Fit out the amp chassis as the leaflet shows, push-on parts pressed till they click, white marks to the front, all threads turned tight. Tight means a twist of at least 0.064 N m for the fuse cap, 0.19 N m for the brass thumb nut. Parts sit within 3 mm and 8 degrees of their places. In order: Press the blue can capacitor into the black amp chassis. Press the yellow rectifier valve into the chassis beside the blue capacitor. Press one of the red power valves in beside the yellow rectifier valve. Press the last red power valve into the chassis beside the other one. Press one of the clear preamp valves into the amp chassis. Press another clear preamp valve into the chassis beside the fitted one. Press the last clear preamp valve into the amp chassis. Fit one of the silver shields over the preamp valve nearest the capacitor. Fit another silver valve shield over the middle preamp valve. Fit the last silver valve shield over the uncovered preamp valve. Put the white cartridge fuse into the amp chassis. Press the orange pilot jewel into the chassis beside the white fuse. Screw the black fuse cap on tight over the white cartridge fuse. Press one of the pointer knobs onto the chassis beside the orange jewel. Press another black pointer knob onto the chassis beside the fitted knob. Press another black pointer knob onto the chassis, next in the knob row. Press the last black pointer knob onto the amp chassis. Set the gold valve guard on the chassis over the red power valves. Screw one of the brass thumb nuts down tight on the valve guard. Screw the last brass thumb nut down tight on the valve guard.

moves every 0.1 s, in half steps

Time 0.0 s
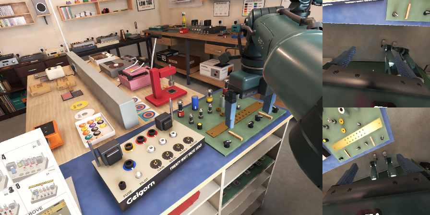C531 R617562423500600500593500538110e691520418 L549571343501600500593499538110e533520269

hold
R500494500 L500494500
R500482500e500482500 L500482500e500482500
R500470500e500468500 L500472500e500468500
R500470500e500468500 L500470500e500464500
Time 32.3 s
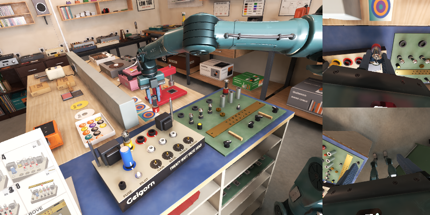C531 R681556455500600500598500478110e739514409 L480599426501600500592499539030e522521368

L423492430499454503500
L434494421500454500500
L450496412500456500500
L467500405500460500500
L487504401498466501500
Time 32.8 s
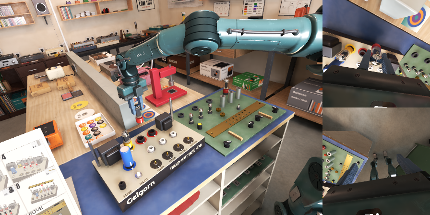C531 R681556455500600500598500478110e739514409 L464597405500600500569500573030e522519363

L502510408498474501500
L511514433500484500500
L511518459500492500500
L505512481
L502504495
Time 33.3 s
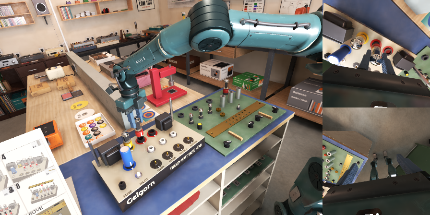C531 R681556455500600500598500478110e739514409 L466601389500600500558500581030e524514353

hold
hold
hold
L500502500
L500506500501500502500
L502510499502500504500
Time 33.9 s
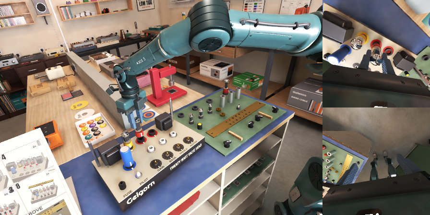C531 R681556455500600500598500479110e739514409 L466602389499600500558501581030e524514353

L502512499502498504500
L500512500
L500512500
L500512500
L500512500
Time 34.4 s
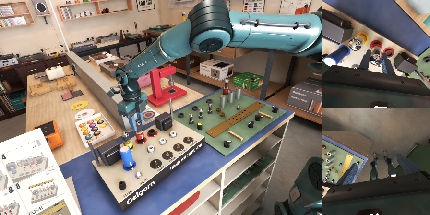C531 R681556455500600500598500479110e739514409 L466604389498600500557501582030e524515352

L500516500
L500520500
L500520500
L498524501
L498528501
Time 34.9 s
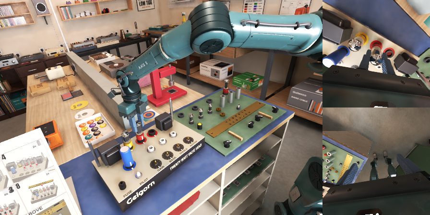C531 R681556455500600500598500478110e739514409 L466606389498600501557500582030e523516353

L498530501
L498504501500500500500
hold
hold
hold
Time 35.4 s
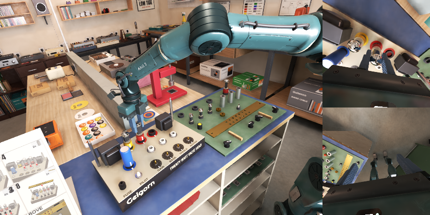C531 R681556455500600500598500479110e739515409 L466606389498600501557500582030e523516353

hold
hold
L500500500498502501500
L500498500
L500496500
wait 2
L500498500500500500510
L500500500500500500508
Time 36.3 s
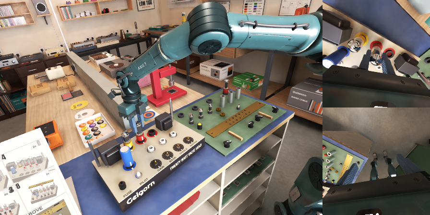C531 R681556455500600500598500478110e739514409 L466606389498600500557501582030e523516353

hold
hold
hold
hold
L500502500
hold
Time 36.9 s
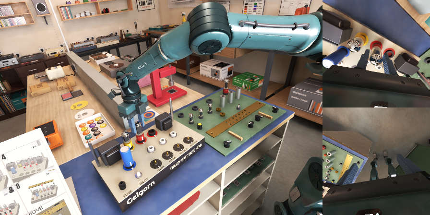C531 R681556455500600500598500479110e739514409 L466606389498600500557501582038e523516353

hold
hold
L500476500
L500450500
L502418499
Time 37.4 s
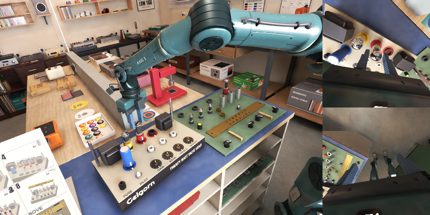C531 R681556455500600500598500478110e739514409 L466599389498600500558501582038e524513351

L506406510
L522422541
L543454575500502500508
L557482595
L564496595
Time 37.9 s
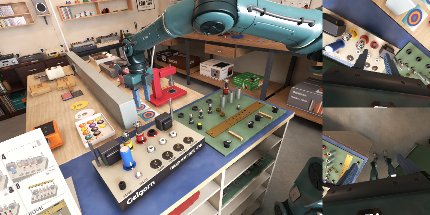C531 R681556455500600500598500478110e739514409 L475585405498600500558501581046e526505352

L571504592
L575508586
L579512584501502497500
L582514581
L583514578
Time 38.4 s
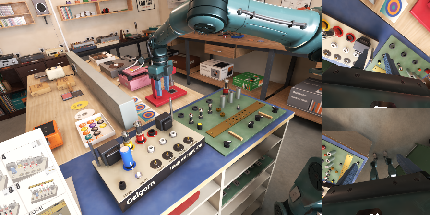C531 R681556455500600500598500478110e739514409 L496588427499600500559501581046e525506361

L584514575
L587516574500502500500
L589516571
L588516569
L587518568
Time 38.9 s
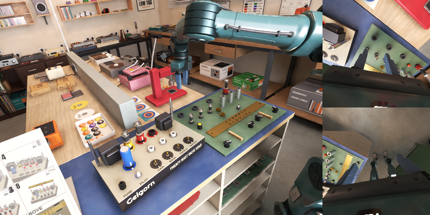C531 R681556455500600500598500478110e739514409 L519591445498600500559501581046e524514372

L591518568501502497500
L593518565
L593518565
L593520565
L592520563
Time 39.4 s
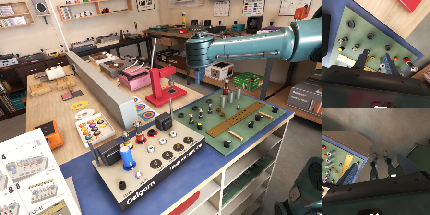C531 R681556455500600500598500478110e739514409 L543596463499600500560500580046e526536387

L591520562
L593520561500502500500
L593520561
L595520562
L594520563499500498500
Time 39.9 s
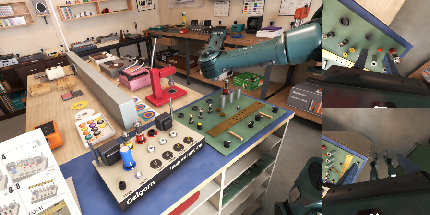C531 R681556455500600500598500478110e739514409 L568601479499600500561500579046e540554407

L591522562
L585522558
L564520545
L542518532
L520512516
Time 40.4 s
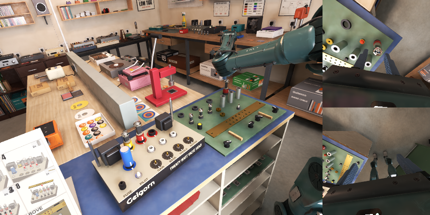C531 R681556455500600500598500478110e739514409 L585606491500600500561500579046e557559421

hold
hold
hold
hold
L501508502
L501516502e497498499
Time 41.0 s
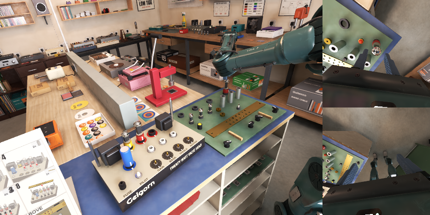C531 R681556455500600500598500479110e739514409 L585607491500600500561500579046e558560421

L500528500
R500500500 L498534501
L500538500
L500532500
L502526499
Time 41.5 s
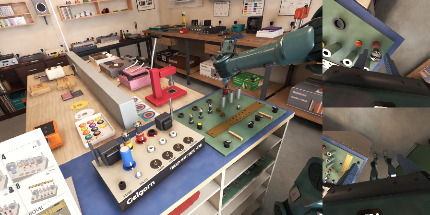C531 R681556455500600500598500478110e739515409 L585615491500600500561500579046e558562421

L500520500
L500512500
hold
hold
L500500500500500500473
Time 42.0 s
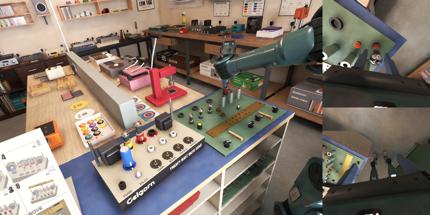C531 R681556455500600500598500478110e739515409 L585618491500600500561500579046e559563421

hold
hold
hold
hold
hold
L500486500
